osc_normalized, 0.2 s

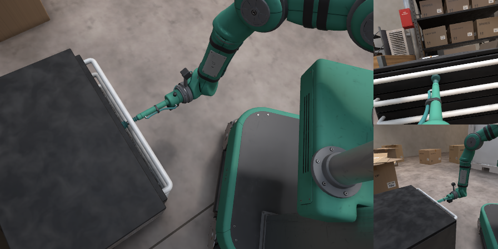R 38 612 352, -71 71 0, 71 71 0, 0. Camera -203 449 1067, 38 -3 -92, 20 -97 11

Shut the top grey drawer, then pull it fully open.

[-0.032, 0.032, 0.001, 0.000, 0.000, 0.000, 1.00]
